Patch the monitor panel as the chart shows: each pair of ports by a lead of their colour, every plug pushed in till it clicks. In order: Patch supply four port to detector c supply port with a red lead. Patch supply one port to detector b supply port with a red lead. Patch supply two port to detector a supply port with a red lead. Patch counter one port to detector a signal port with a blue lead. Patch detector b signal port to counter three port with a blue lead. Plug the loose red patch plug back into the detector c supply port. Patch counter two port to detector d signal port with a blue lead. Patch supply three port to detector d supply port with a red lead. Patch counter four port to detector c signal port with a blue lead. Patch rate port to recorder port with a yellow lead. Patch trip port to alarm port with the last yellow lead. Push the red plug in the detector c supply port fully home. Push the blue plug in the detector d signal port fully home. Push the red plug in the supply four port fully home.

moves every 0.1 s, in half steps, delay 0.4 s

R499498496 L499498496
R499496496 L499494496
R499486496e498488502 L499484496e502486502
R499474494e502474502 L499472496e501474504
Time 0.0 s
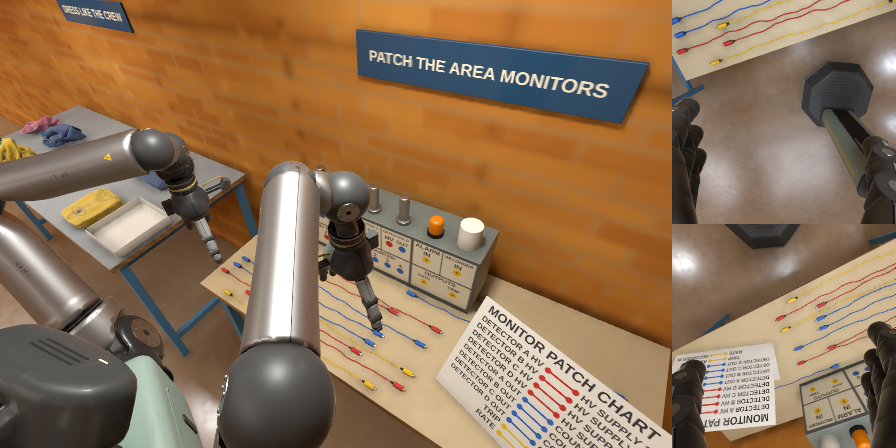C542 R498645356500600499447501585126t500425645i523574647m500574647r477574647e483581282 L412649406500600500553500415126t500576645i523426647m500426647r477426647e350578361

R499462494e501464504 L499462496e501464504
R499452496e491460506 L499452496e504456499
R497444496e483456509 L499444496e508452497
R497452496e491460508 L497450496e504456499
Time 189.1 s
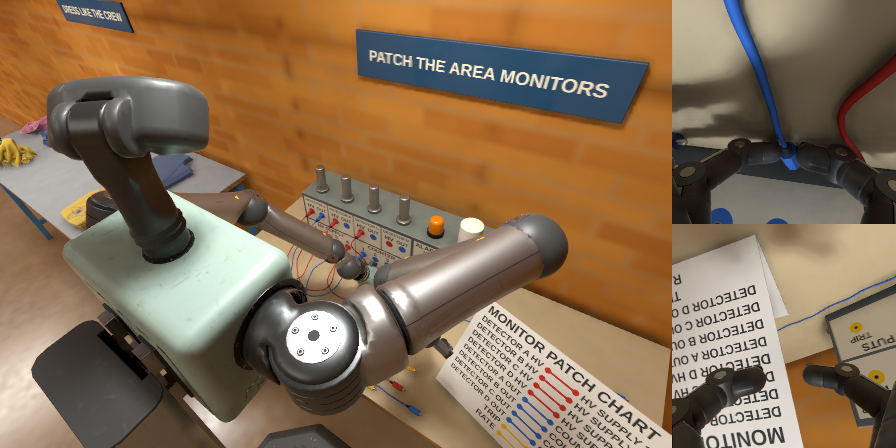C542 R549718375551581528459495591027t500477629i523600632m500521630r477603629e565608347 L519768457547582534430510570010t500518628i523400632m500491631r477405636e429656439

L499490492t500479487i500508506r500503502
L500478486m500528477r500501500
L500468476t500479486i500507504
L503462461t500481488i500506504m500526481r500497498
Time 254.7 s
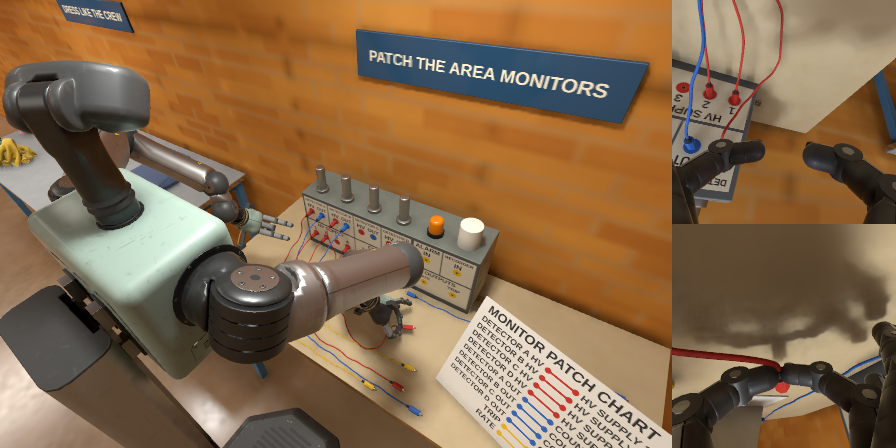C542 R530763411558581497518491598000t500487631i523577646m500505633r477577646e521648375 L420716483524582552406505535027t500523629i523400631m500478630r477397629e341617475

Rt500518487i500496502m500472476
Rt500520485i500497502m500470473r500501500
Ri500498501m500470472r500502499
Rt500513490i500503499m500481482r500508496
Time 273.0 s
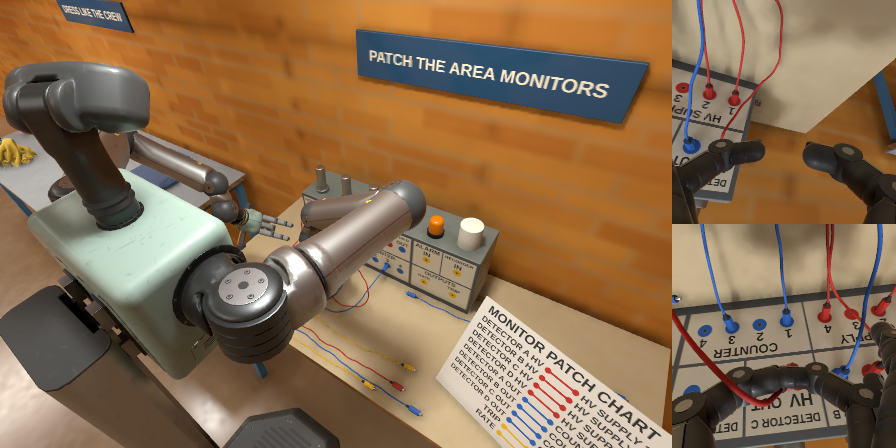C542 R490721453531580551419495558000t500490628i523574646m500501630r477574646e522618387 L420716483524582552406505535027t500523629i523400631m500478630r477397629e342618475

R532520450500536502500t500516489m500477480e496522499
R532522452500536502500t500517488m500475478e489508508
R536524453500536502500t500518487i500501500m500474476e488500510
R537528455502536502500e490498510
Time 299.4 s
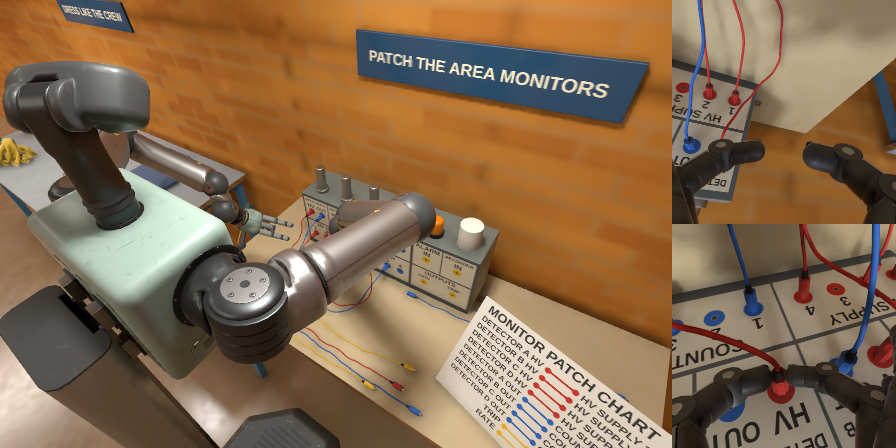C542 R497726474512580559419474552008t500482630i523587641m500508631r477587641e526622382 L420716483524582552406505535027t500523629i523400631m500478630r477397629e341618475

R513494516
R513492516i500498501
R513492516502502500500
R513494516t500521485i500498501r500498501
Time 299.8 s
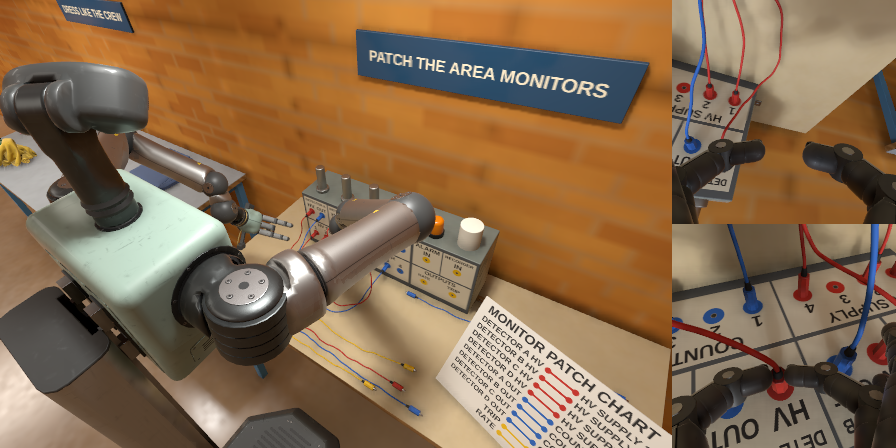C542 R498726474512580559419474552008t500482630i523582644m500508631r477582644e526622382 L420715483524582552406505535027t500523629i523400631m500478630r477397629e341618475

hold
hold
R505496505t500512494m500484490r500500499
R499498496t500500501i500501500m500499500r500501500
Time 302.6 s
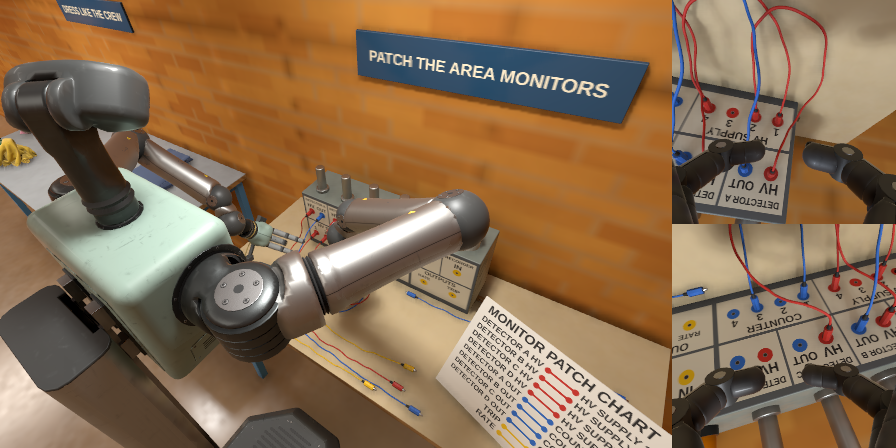C542 R505705439520581556422479558026t500477629i523601631m500521630r477602629e542606361 L433722472536581545415509551027t500523629i523400631m500478630r477397629e347622476

R566478401495508495500e512508368 L535516466499514496500e515530495
R564476402495508495500e498514360 L535516468497516496500e515528495
R564478402495510495500 L531516468497516496500e524516500
R564478402495510493500 L529514471497514496500e528514499
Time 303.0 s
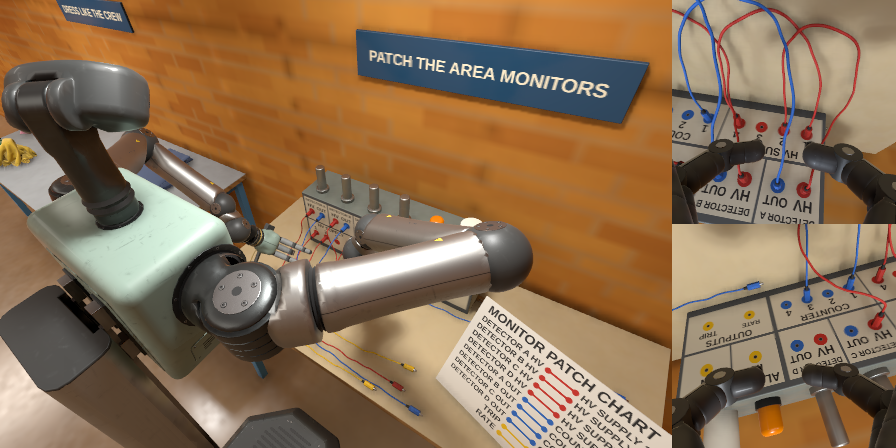C542 R519700418527581552425483565026t500477629i523601631m500521630r477602629e549603338 L440726465543581539421512561027t500523629i523400631m500478630r477397629e352624477

R564476402495510493500 L527514471498512498500
R562478402495510495500 L522514476498512498500
R560478404495510495500 L521510478498510498500
R557478407495510495500 L515508483498508498500
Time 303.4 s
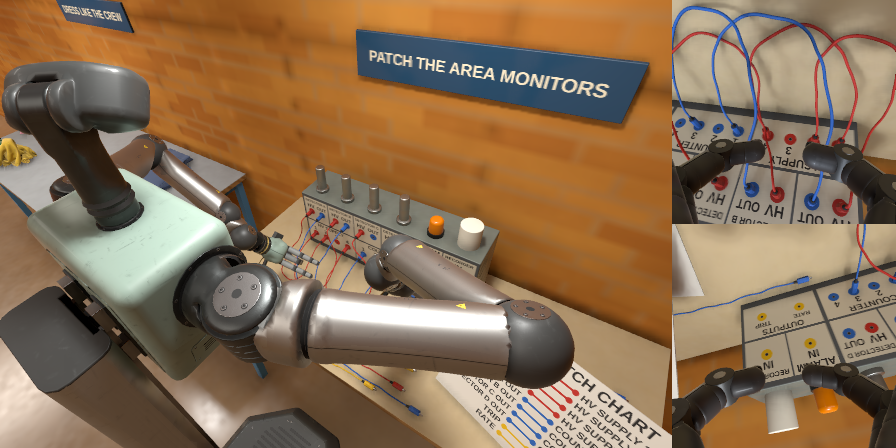C542 R533695397533582547429488570026t500477629i523601631m500521630r477602629e549606307 L448730457549581533429514569027t500523629i523400631m500478630r477397629e356630476

R551480418495508495500 L512506486500508498500
R540484436497506496500 L508506490500506498500
R526490461498504498500 L505504493
R513494480
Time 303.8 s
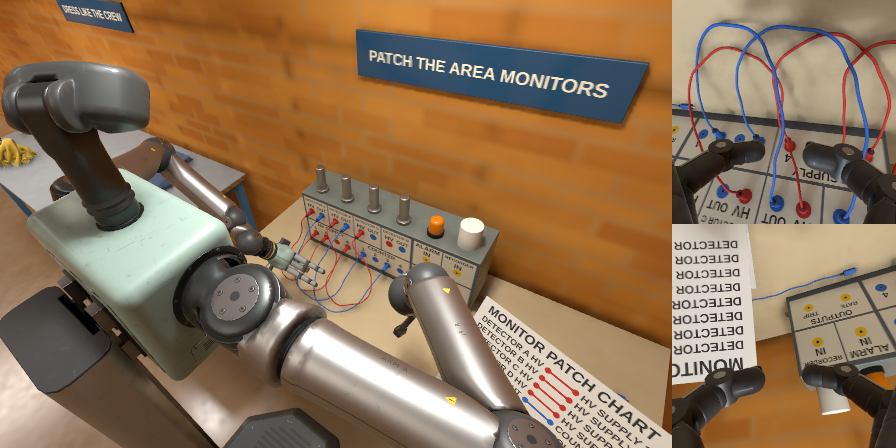C542 R547690376539582542434493575026t500477629i523601631m500521630r477602629e537611277 L453733452552581528435516574027t500523629i523400631m500478630r477397629e362632476

hold
hold
hold
hold
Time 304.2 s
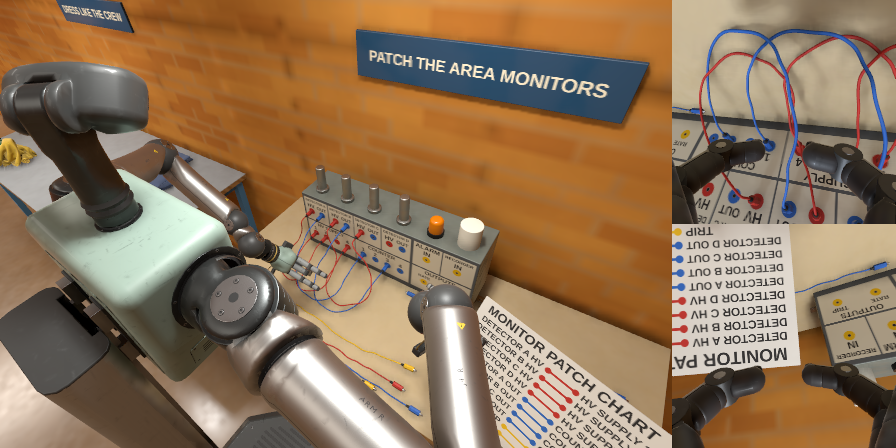C542 R555688364542582539436496577026t500477629i523601631m500521630r477602629e525615262 L455734450553581526437517576027t500523629i523400631m500478630r477397629e364634476

hold
R496498501
R494498503 L496500501
hold
hold
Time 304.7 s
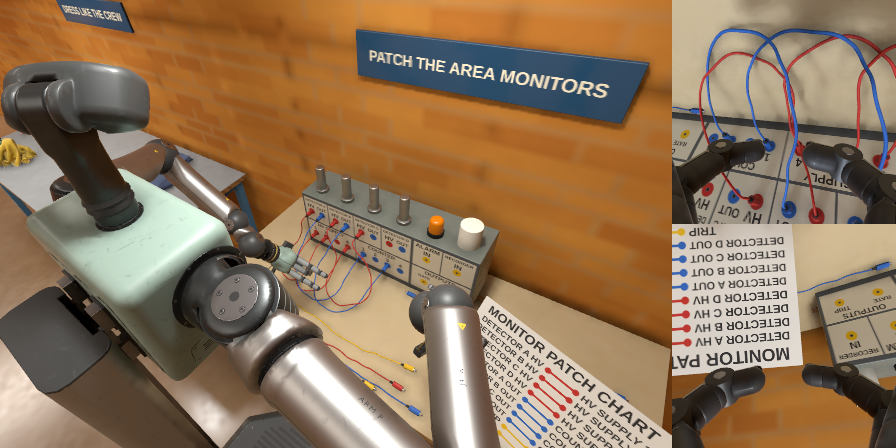C542 R555688364542582539437496577026t500477629i523601631m500521630r477602629e524615262 L456734450553581526437517576027t500523629i523400631m500478630r477397629e364634476

hold
B500498500
B500492500
R498498498 B501483500
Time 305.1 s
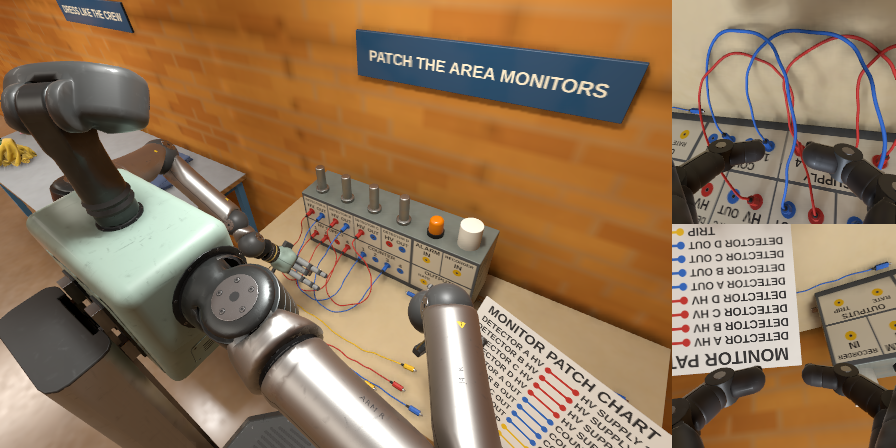C542 R555688364542582539437496577026t500477629i523601631m500521630r477602629e525615262 L455734451553581526437517576027t500523629i523400631m500478630r477397629e363634476

B501474500
B501465500
B502458500
B502452500
L500498498 B502447500
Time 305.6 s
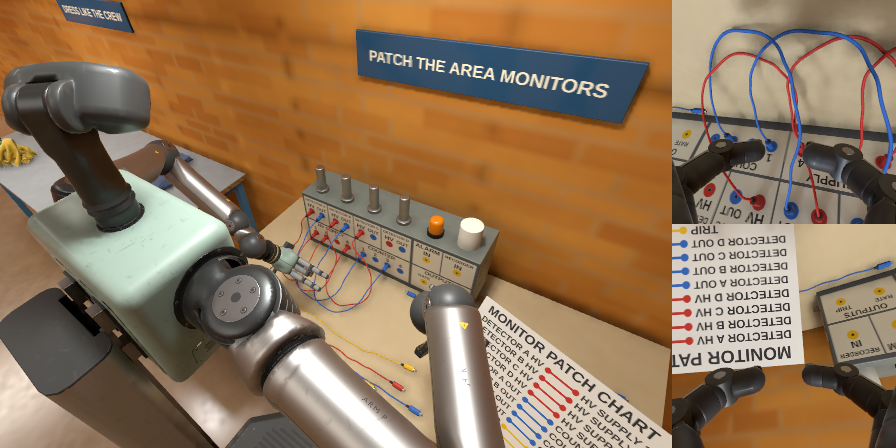C542 R557687363542582538437497577026t500477629i523601631m500521630r477602629e528615260 L457734449553581526437517576027t500523629i523400631m500478630r477397629e366634474

B502442500
B502440500
B502437500
B503436501
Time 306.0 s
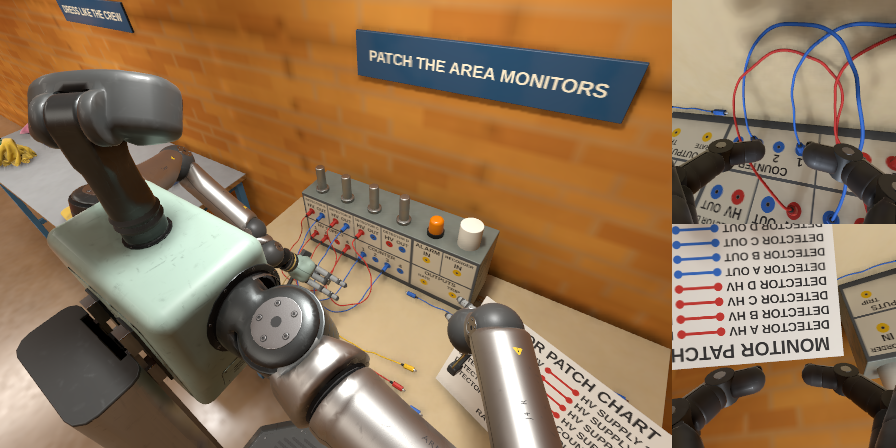C542 R572688352542582538437496577026t500477629i523601631m500521630r477602629e542615250 L473734439553581526437517576027t500523629i523400631m500478630r477397629e381634464

B503438501
B502440500
B502443500
B502450500
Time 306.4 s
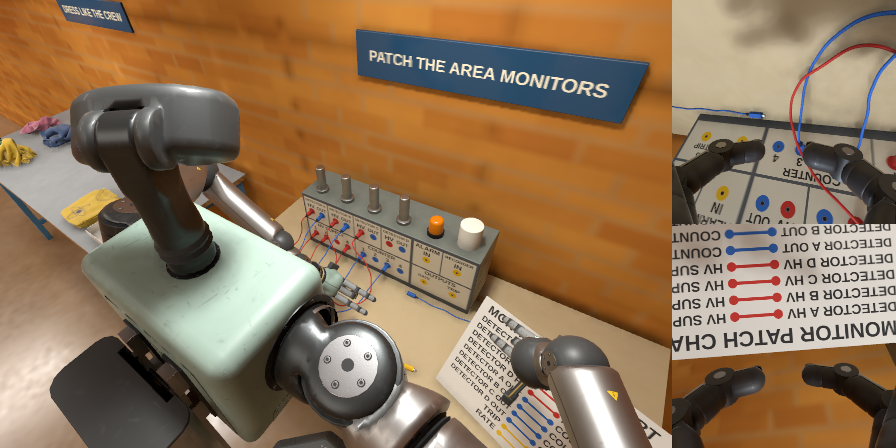C542 R594688338542582538437496577026t500477629i523601631m500521630r477602629e564615236 L494734424553581526437517576027t500523629i523400631m500478630r477397629e402634449

B502454500
B501461500
B501469500
B501478500
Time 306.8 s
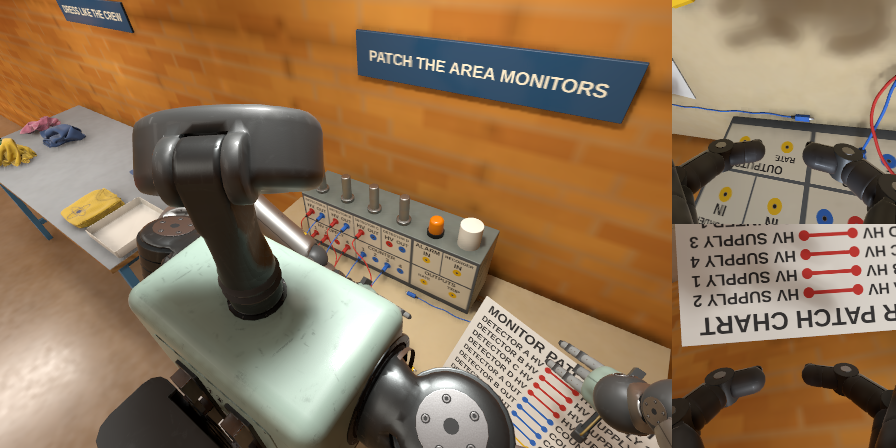C542 R616688323542582539436496577026t500477629i523601631m500521630r477602629e586615222 L516734410553581526437517576027t500523629i523400631m500478630r477397629e424634435

B501486500
hold
hold
hold
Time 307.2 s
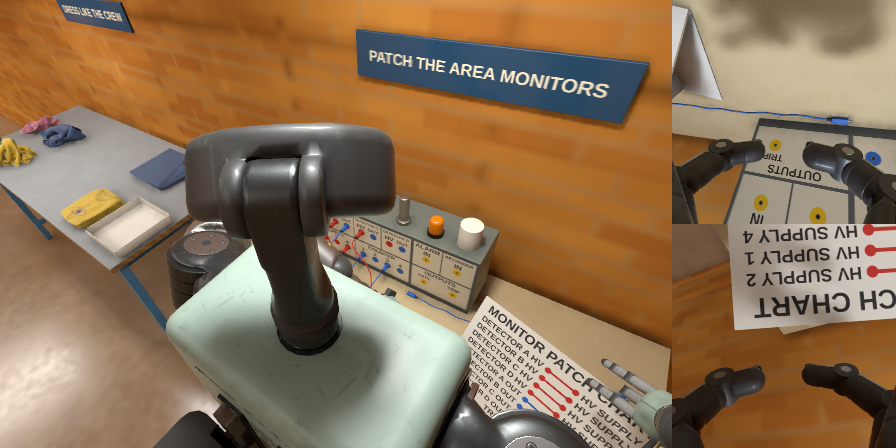C542 R631688314542582539436496577026t500477629i523601631m500521630r477602629e601615212 L531734400553581526437517576027t500523629i523400631m500478630r477397629e438634425

hold
hold
L502500500
L508502513500502500500
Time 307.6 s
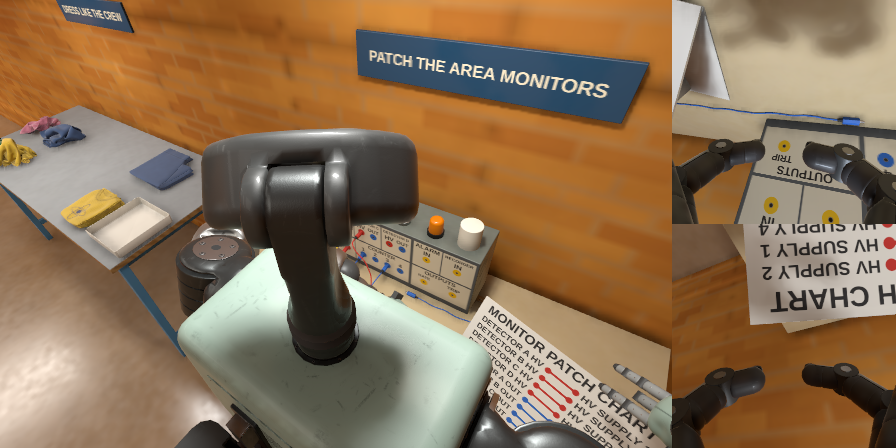C542 R633688312542582539436496577026t500477629i523601631m500521630r477602629e604614210 L533734398553581526437517576027t500523629i523400631m500478630r477397629e441634423

L517508527500504500500
L531514549500506500500
L544520567500508500500e531494503
L552524578500510500500e539496501
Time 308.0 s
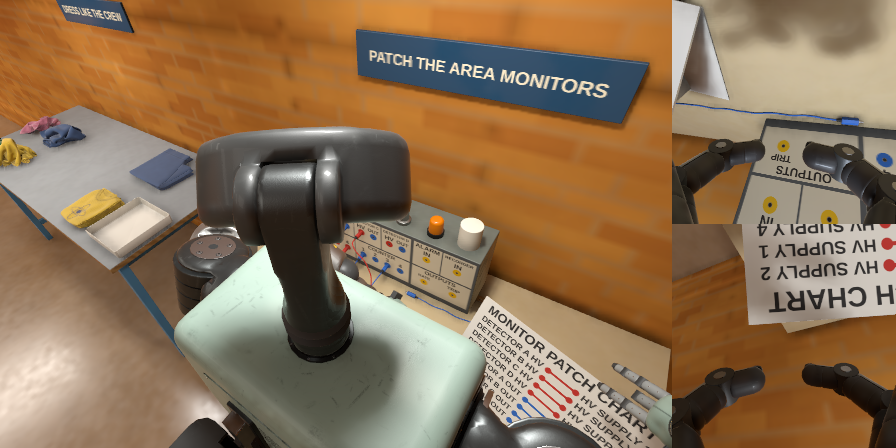C542 R633688312542582539436496577026t500477629i523601631m500521630r477602629e603615210 L533734398553581526437517576027t500523629i523400631m500478630r477397629e441634423

L556526579500512500500e544502498
L555532580e548512494
L549536573e551520489
L533544549500496500500e546530484
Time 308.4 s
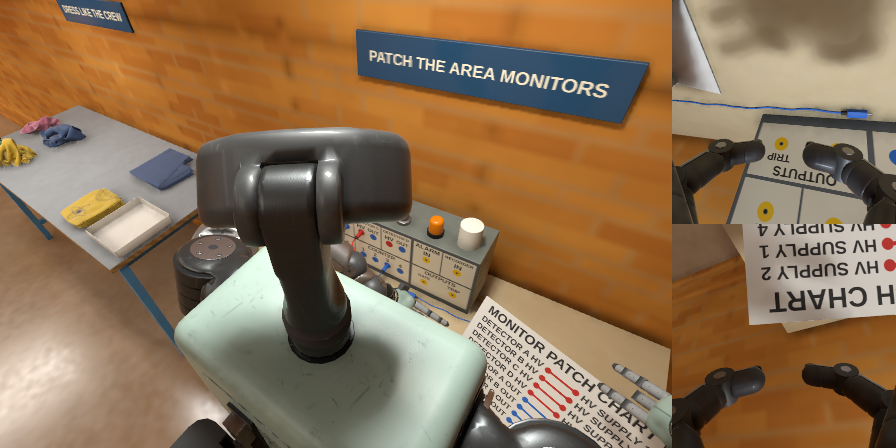C542 R633688312542582539436496577026t500477629i523601631m500521630r477602629e603615210 L541737408554581524441517579027t500523629i523400631m500478630r477397629e445633424

L522550535500488500500e543536480
L509544519500486500500
L504532510500488498500
L501518504
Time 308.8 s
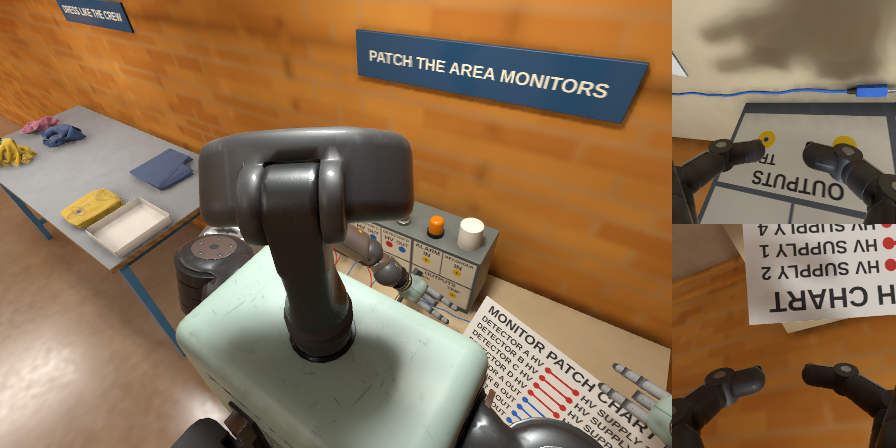C542 R633688312542582539436496577026t500477629i523601631m500521630r477602629e603615210 L553745425555581521445517582027t500523629i523400631m500478630r477397629e455635422

hold
hold
hold
L499514506
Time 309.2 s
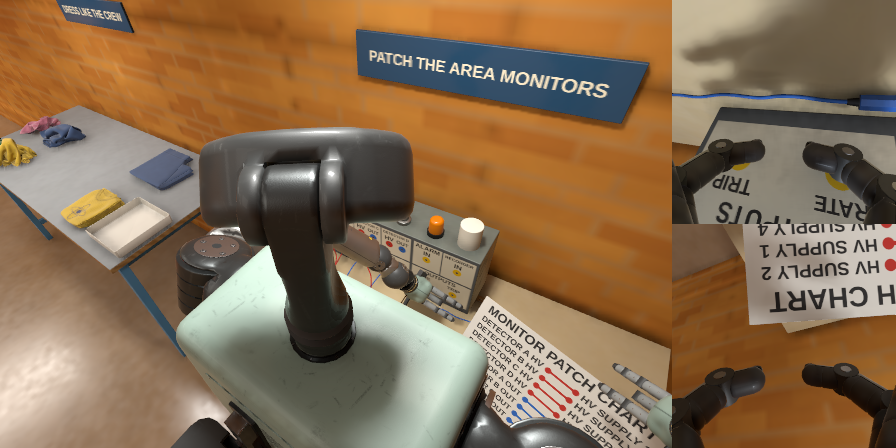C542 R633688312542582539436496577026t500477629i523601631m500521630r477602629e603615210 L557754431553581525438517577027t500523629i523400631m500478630r477397629e462642419

L504530511
L506538511
L506536511
L502530510
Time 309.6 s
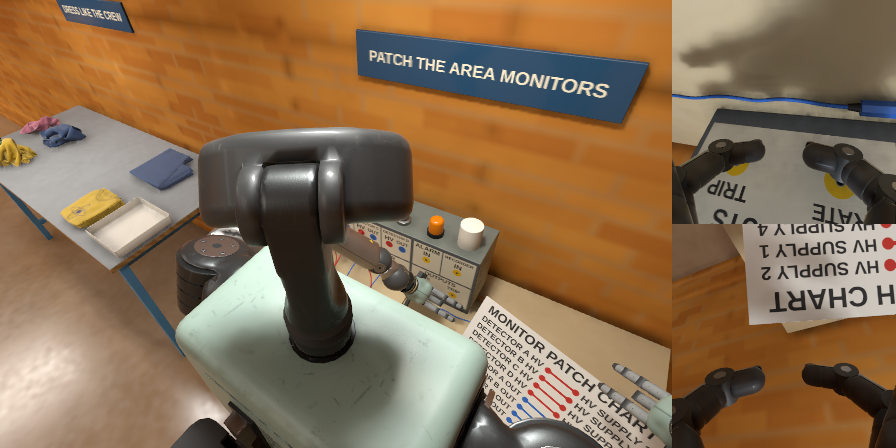C542 R633688312542582539436496577026t500477629i523601631m500521630r477602629e603615210 L557755431554581525438518576027t500523629i523400631m500478630r477397629e462643418

L501524504
L496518501
L493514493
L482510479
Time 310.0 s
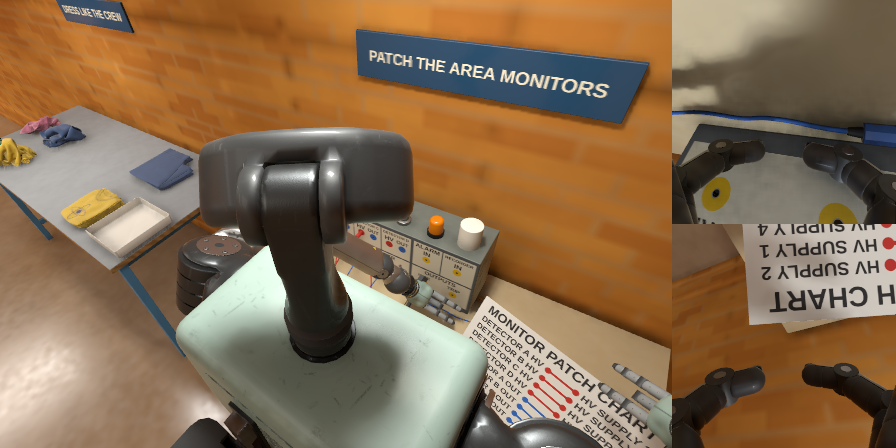C542 R633688312542582539436496577026t500477629i523601631m500521630r477602629e603615210 L559764434554581525438518576027t500523629i523400631m500478630r477397629e466649415

R496498501 L469508465
L465506459e479498506
L464506458
L466506455
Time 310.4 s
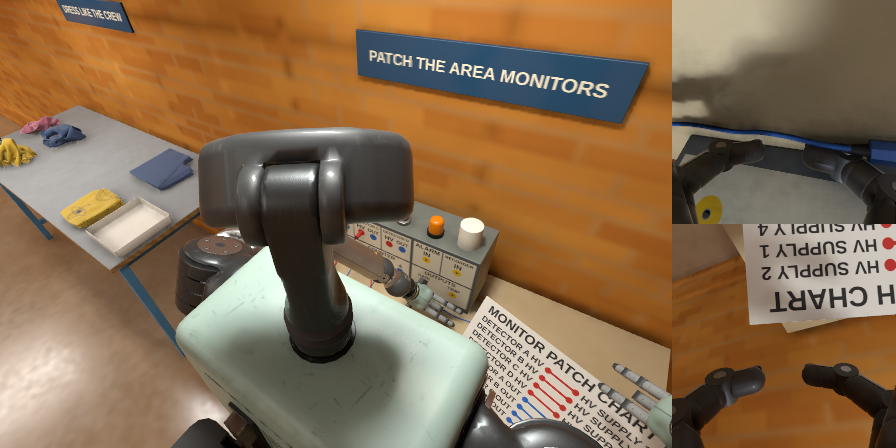C542 R633688312542582539436496577026t500477629i523601631m500521630r477602629e603615210 L559767433554580526438517577027t500523629i523400631m500478630r477397629e468652412

L465506453
L466506455t500502501
L464506456
L464504458t500502502e484502503
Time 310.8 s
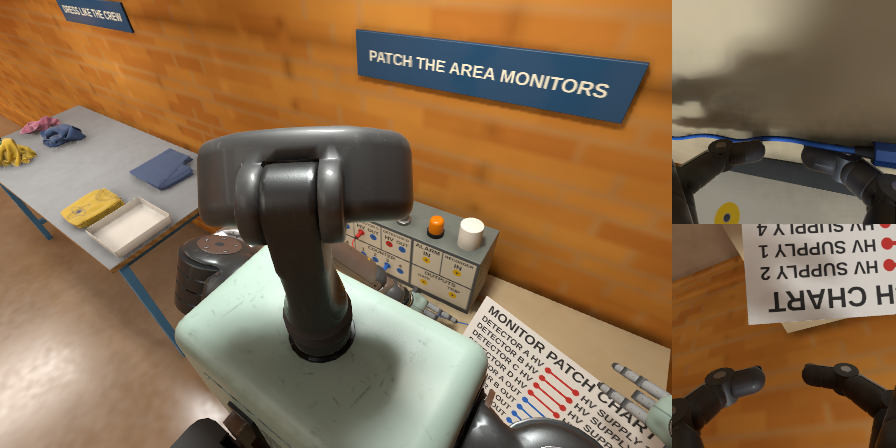C542 R633688312542582539436496577026t500477629i523601631m500521630r477602629e604614210 L552767425554580526438517576026t500522628i523400631m500478630r477397629e463651414

L469500461
L479488475500498500500
L491474493500494500500
L494466503500480500500
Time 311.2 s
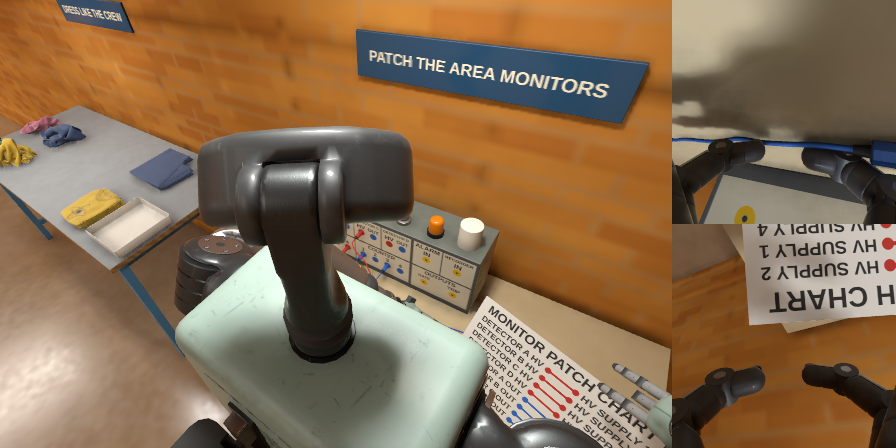C542 R633688312542582539436496577026t500477629i523601631m500521630r477602629e603614210 L546767417554580526438517576026t500522628i523400631m500478630r477397629e458652415

L486470502500466500500t500500499
L481476497500456502500t500499499
L479476498500450502500e496520489
L479476498502448502500
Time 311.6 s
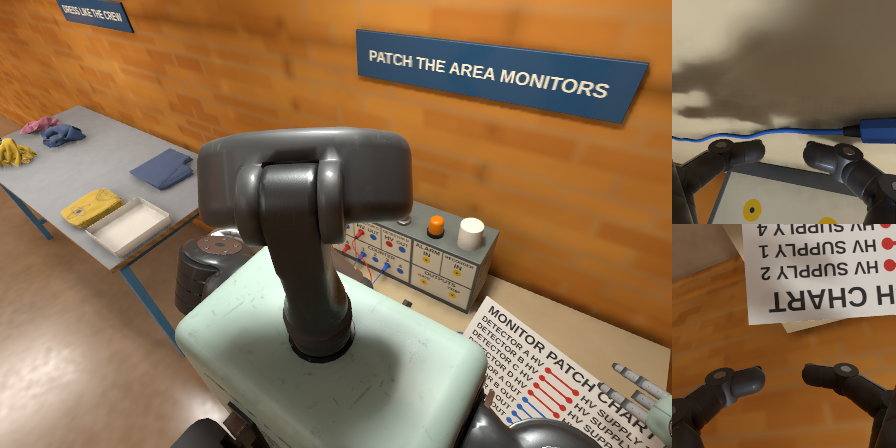C542 R633688312542582539436496577026t500477629i523601631m500521630r477602629e603615210 L543764413552581528435517574028t500524630i523400631m500478630r477397629e455650416

L481476497502448502500
L481478497500450502500
L482480501500450502500
L485488507502448502500
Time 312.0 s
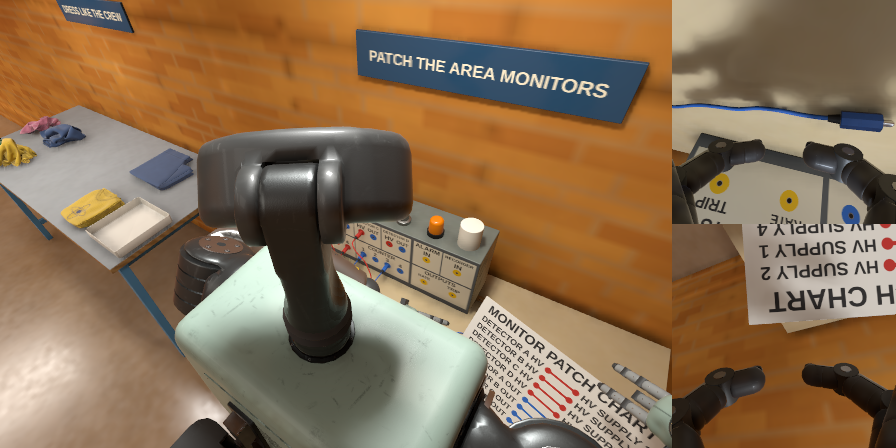C542 R633688312542582539436496577026t500477629i523601631m500521630r477602629e603615210 L539758414539581544414516548027t500523629i523400631m500478630r477397629e452652415

L488496514502448502500
L491504518500448502500
L494508521500448502500
L496510523502448502500
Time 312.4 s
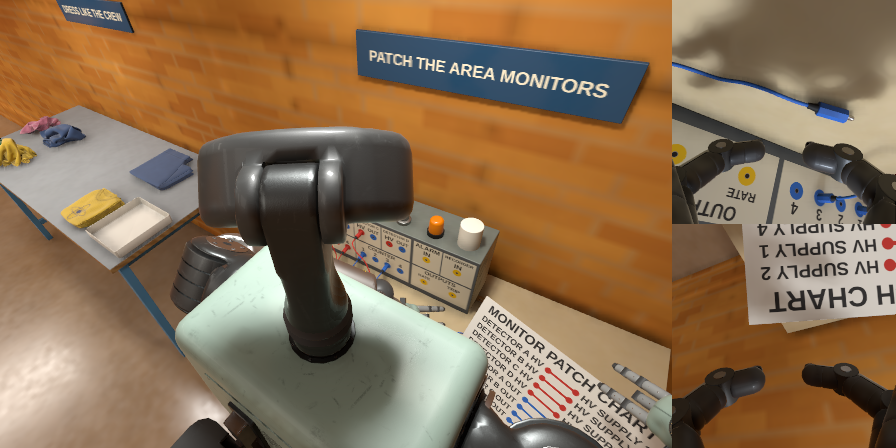C542 R633688312542582539436496577026t500477629i523601631m500521630r477602629e603614210 L536754414519581555402515512027t500523629i523400631m500478630r477397629e450663408

L498510523502448500500
L498510521500450500500
L496508521500454500500
L495506515500464500500
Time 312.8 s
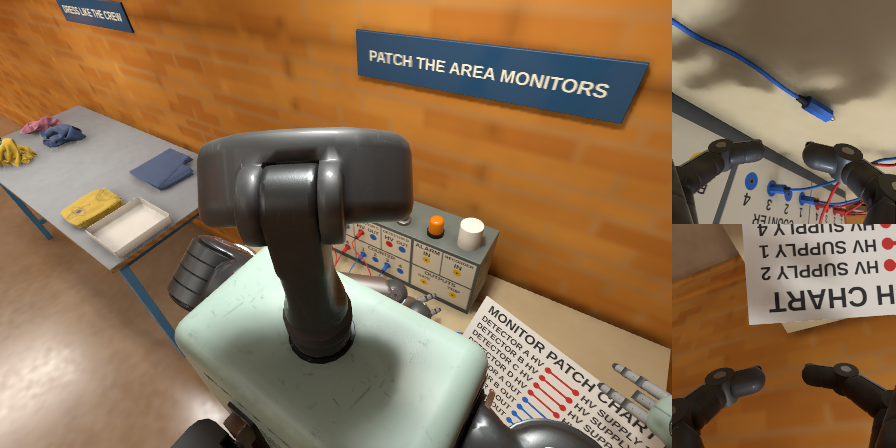C542 R633688312542582539436496577026t500477629i523601631m500521630r477602629e604614210 L534755418495581558404513474027t500523629i523400631m500478630r477397629e453676395

L495502509500478500500
L497500505500490500500
hold
hold
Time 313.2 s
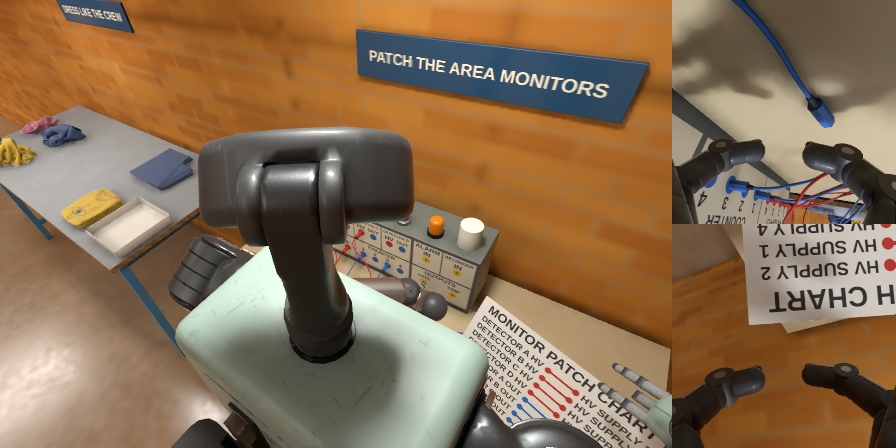C542 R633688312542582539436496577026t500477629i523601631m500521630r477602629e604614210 L533757423474581552420512441027t500523629i523400631m500478630r477397629e463680386

hold
hold
L500498500
hold
L498498500
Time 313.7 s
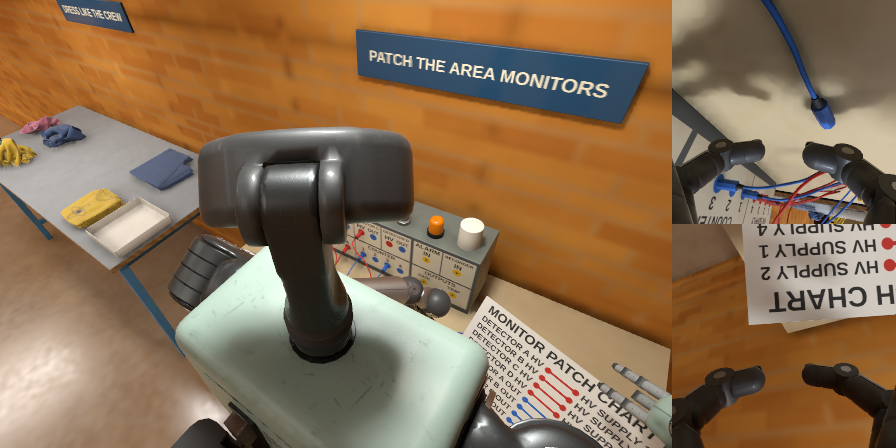C542 R633688312542582539436496577026t500477629i523601631m500521630r477602629e604614210 L532758424470581550425512435027t500523629i523400631m500478630r477397629e466680385

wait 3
L492506491500490500500
L487514484500482500500
L484522480502478500500
L482528481502476500500
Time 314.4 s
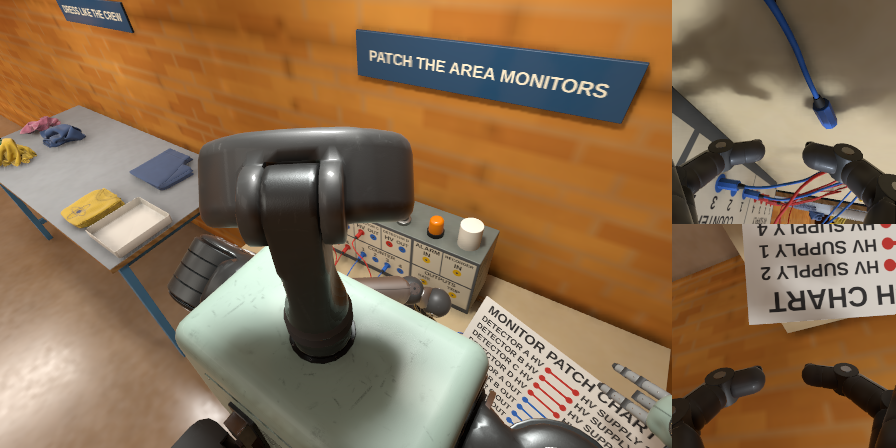C542 R633688312542582539436496577026t500477629i523601631m500521630r477602629e604614210 L533758424470581550424512436027t500523629i523400631m500478630r477397629e467680385

L489528486500484500500
L493526495
L498520498
L496516501
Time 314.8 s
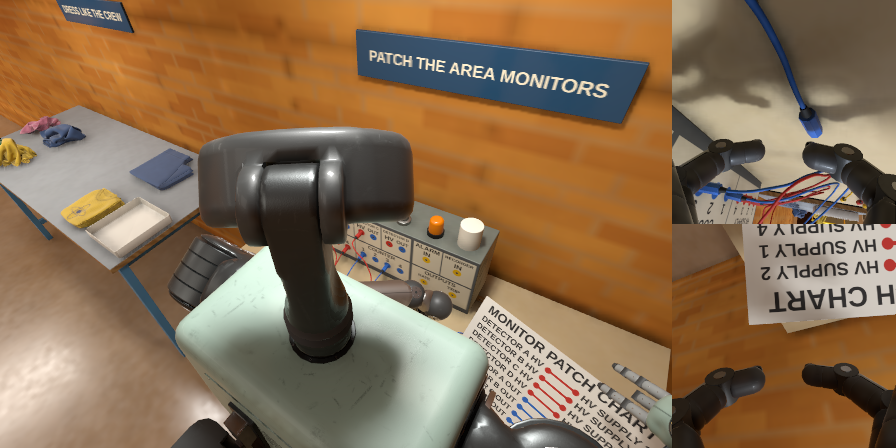C542 R633688312542582539436496577026t500477629i523601631m500521630r477602629e604614210 L531761421465581547432512427027t500523629i523400631m500478630r477397629e469681382

L498508500
hold
hold
hold
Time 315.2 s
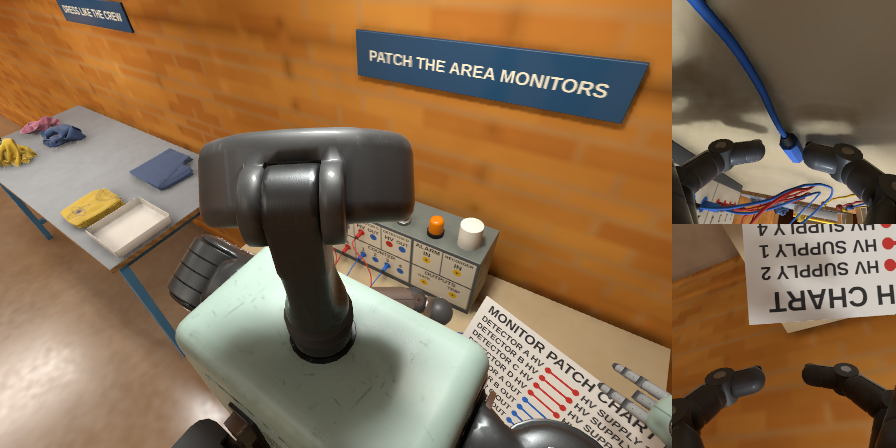C542 R633688312542582539436496577026t500477629i523601631m500521630r477602629e604614210 L529767419461581544438512423027t500523629i523400631m500478630r477397629e472681380

L500506500t500498501i500498498m500503500
L500506498t500496501m500505500
hold
Lm500505500
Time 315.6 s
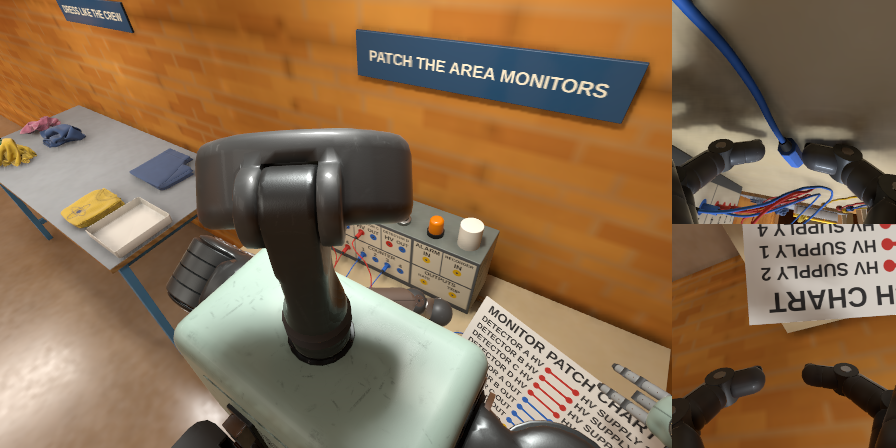C542 R633688312542582539436496577026t500477629i523601631m500521630r477602629e604614210 L529767419461581544438512423026t500522628i523400631m500478630r477397629e472681380

L502506500t500497501m500505500
Lm500505500
Lt500497501m500505500
Lt500497501m500505500
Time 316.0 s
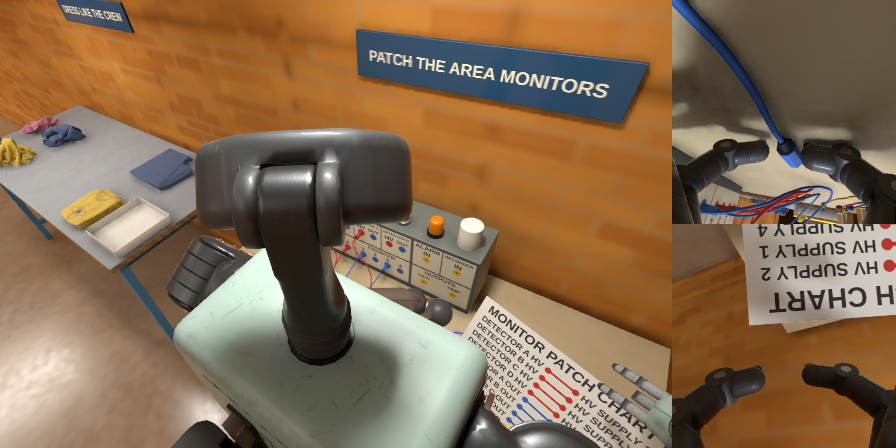C542 R633688312542582539436496577026t500477629i523601631m500521630r477602629e604614210 L529767419461581544437512423021t500521628i523400632m500482630r477397629e472681380

Lt500499501m500499500
Lt500499500m500502499r500501501
Lt500497499i500501500m500505497r500505504
Lt500496499i500504503m500508496r500506505
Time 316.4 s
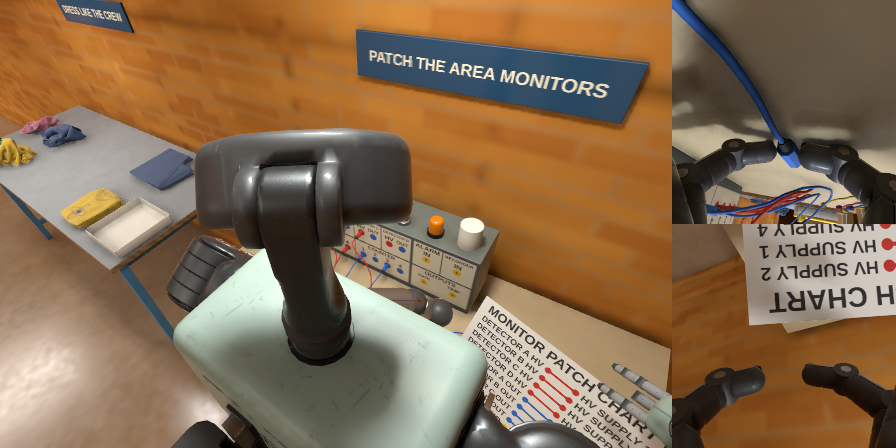C542 R633688312542582539436496577026t500477629i523601631m500521630r477602629e604614210 L529767419461581544437512423015t500520628i523400632m500487630r477397629e473681380

Li500506505r500506505
Lt500495499i500506505r500506505
Lt500494499i500507505m500505498r500506505
Lt500493498m500507497r500507505
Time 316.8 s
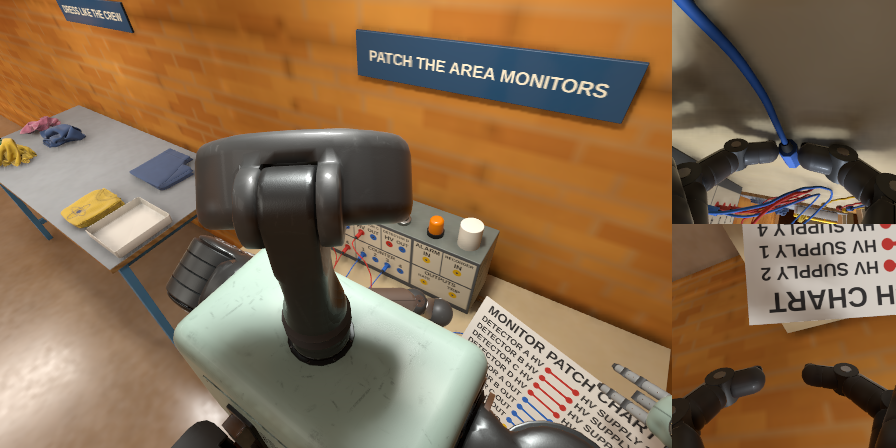C542 R633688312542582539436496577026t500477629i523601631m500521630r477602629e604614210 L529767419461581544437512423012t500519628i523401632m500489630r477399630e473681380

Lt500488495i500505503m500514492r500505503
Lt500483491i500505504m500522485r500502501
Lt500483490i500507505m500523483r500504502
L496506501t500482490m500524483r500506503
